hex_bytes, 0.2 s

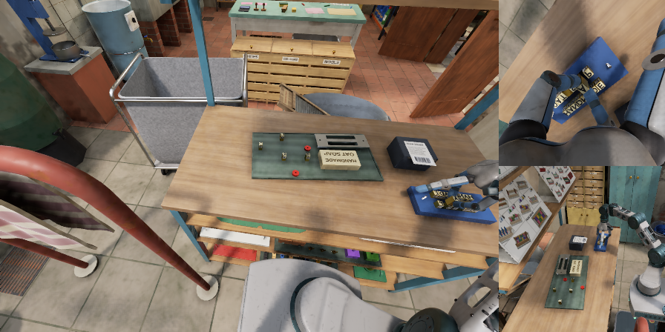R 649 567 309, -7 100 0, 14 1 99, 14, tips 0 -16 158, 126 0 136, 0 17 158, -126 0 136. Base. Camera 652, 0 79 61, 100 0 0

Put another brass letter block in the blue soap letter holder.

7F68068057EB93D805FF3800800800800800800800800800800800800800800800
